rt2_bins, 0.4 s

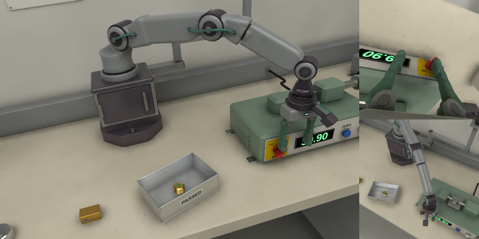R 386 417 936, -1 -1 -100, 0 -100 1, 61. Camera 920 -3 1427, -84 17 -52, 26 96 -10

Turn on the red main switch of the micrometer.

0 130 125 141 129 128 130 81
